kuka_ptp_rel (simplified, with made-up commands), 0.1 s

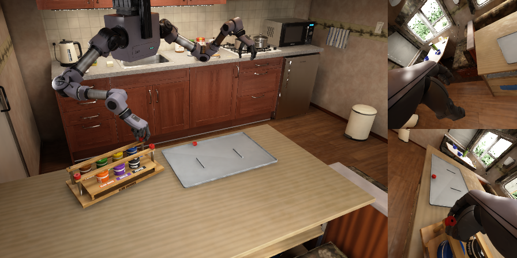R joints -19 57 120 55 -52 -4, 411 -399 962, 1 0 -100, 88 47 0, 17, tips 13 30 124, 22 63 125, 5 62 124, -12 43 56, -28 40 50. L joints 34 44 109 45 -101 14, 539 459 1214, 0 0 -100, -100 -1 0, 66, tips 15 -6 125, 24 -88 125, 5 -87 126, -11 -40 66, -27 -38 59. Torso joints 789. Base. Camera 1322 -1231 1673, -51 72 -48, 81 58 1

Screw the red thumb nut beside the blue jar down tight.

R: PTP_REL {A1 -0.58, A2 0.37, A3 0.20, A4 -0.45, A5 0.68, A6 0.62}
R: GRIP(2.8)
L: PTP_REL {A1 -0.07, A2 0.06, A3 0.07, A4 0.06, A5 0.01, A6 0.07}
